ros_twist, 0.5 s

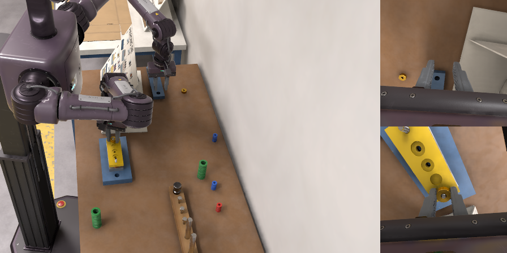R 241 61 78, 0 0 -100, -99 11 0, 24. L 394 319 151, 0 0 -100, -96 -28 0, 32. Base. Camera 526 -1164 1401, 1 71 -70, 99 8 8

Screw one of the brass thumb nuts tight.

right_twist: {linear: {x: 0.000, y: 0.000, z: 0.000}, angular: {x: 0.00, y: 0.00, z: -0.49}}
right_gripper: {position: 0.000}
left_twist: {linear: {x: 0.000, y: 0.000, z: 0.000}, angular: {x: 0.00, y: 0.00, z: 0.00}}
left_gripper: {position: 0.032}
cmd_vel: {linear: {x: 0.000, y: 0.000}, angular: {z: 0.000}}
